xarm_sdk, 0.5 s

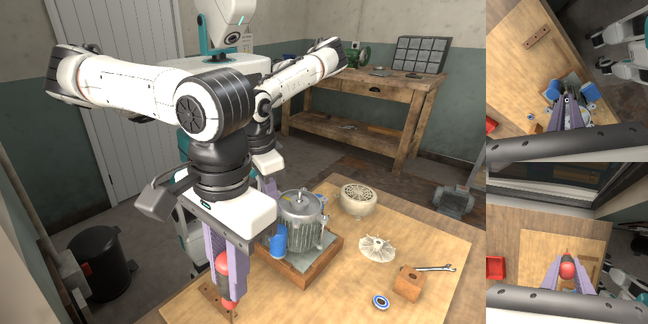R 583 -299 260, 0 0 -100, -98 -18 0, 28. L 417 -76 186, 5 19 -98, -96 29 1, 10. Base. Camera 808 -420 597, -73 49 -49, 57 82 -2
right.set_servo_cartesian([583.1, -299.1, 260.1, -180.0, 0.2, -79.7])
right.set_gripper_position(189)
left.set_servo_cartesian([417.4, -75.9, 185.8, 179.7, 11.6, -107.0])
left.set_gripper_position(64)
base.move(0.0, 0.0, 0.0)

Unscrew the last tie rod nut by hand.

right.set_servo_cartesian([583.2, -298.7, 260.4, -180.0, 0.1, -79.7])
right.set_gripper_position(2)
left.set_servo_cartesian([417.4, -75.7, 184.9, 179.0, 11.8, -109.3])
left.set_gripper_position(117)
